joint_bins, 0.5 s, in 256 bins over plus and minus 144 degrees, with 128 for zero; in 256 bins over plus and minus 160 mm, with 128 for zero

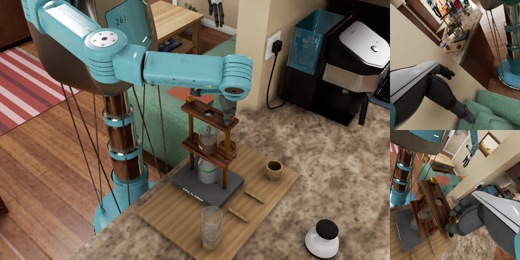R joints 83 28 -83 46 119 -88 -89, 532 -202 330, 0 0 -100, -27 96 0, 19, tips 15 30 125, 21 63 126, 4 64 126. L joints 74 115 -107 105 134 -48 -90, 200 510 244, 0 0 -100, -64 77 0, 96, tips 15 12 123, 21 -106 124, 4 -106 125. Torso joints 579. Base. Camera 772 -912 938, -32 68 -66, 91 42 -1

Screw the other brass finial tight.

130 143 122 159 114 158 179 5 128 131 128 127 126 126 128 126 128 128 128 128 128 128 128 128 255 128 128 128 128 128 128 128 128 128 128 128 128 128
